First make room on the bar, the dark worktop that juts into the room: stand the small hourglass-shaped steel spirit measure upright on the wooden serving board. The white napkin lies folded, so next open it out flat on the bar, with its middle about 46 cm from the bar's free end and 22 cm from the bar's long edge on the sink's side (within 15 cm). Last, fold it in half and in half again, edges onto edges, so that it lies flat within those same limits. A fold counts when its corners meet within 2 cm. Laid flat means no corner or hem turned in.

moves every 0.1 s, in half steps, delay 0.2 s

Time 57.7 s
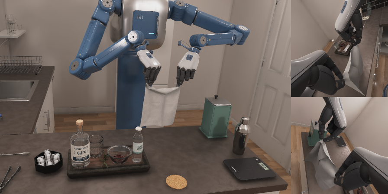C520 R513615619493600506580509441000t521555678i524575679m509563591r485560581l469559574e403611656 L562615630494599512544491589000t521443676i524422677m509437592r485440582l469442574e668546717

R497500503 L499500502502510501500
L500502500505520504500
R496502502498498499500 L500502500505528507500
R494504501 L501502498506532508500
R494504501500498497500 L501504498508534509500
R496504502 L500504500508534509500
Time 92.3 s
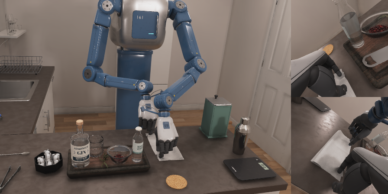C520 R518692615497599514521514403018t521538677i521594678m508561606r486558593l470556585e416628694 L534691554497599513478487597017t521461676i521407678m509438605r486443594l470444585e589598667

R497500516 L505500491
R499500517 L503500490i499496500
R499502517 L503500490
R499502517i500497499 L503500490i499495500
R499502517 L505498491
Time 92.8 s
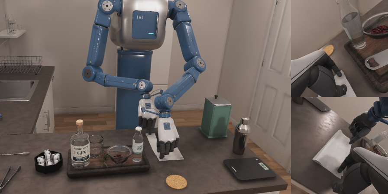C520 R518691617498599513521513403019t521538677i521597679m509561606r486558593l470556585e416628695 L535691551497599513478486597017t521461676i521408678m509438605r486443594l470444585e588597666

R499500514i500497499 L504498493i499494501
R500500510i500497499
hold
hold
R500476503497494500500i500497499 L505476504498504499500
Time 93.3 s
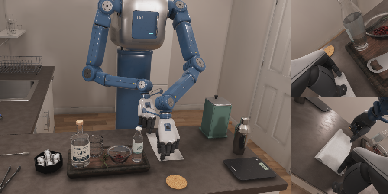C520 R518692620497599513521514403019t521538677i521595678m509561606r486558593l470556585e415629697 L535691549497599513478486597018t521461677i521406678m509438605r486443594l470444585e586596664

R500452497496490499500 L511456509496510499500i500495501
R496448473495482493500i500499500 L535452521492516504500i500501500
R492460450496476489500i500501501 L559462538491522508500i500503500
R489472431497472487500 L580472548493526512500e613490554
R491478420499472486500 L580480553494526513500e612482559
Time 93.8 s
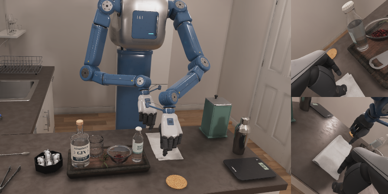C520 R517684616499599510531510406018t521538677i521593678m509561606r486558593l470556585e411628694 L540684552497600509487491599019t521461676i521403679m509438605r486443594l470444585e595596668

R497486412499476486500 L573486563494524513500
R508492411497482487500 L551494576495520512500
R520500416496488489500i500499500 L527502587496514507500
R529506420496492492500e532482439 L505510592496508505500
R534514430497496495500e543486445 L490518588497506503500
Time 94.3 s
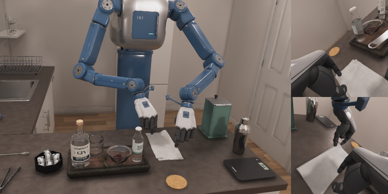C520 R518680594507599509552505415019t521538677i522595678m508561606r486558593l470556585e404621676 L557680567490599503508497600018t521461676i521405679m509438605r486443594l470444585e623593686

R534522440495498496500i501500500m499501500 L486524574
R528532466 L484534544502502501500
R517536488 L483538517
R507524501 L489524504
R499508502 L493506502500500500500
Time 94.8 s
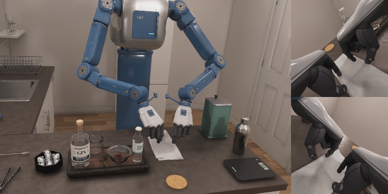C520 R527686579509599509555502417019t521538677i523595679m508562606r486558593l470556585e413618664 L555687584488599501512500599018t521461677i521405679m509438605r486443594l470444585e630597701

Rm499500500
hold
R499498502 L500498503
hold
Ri500500499
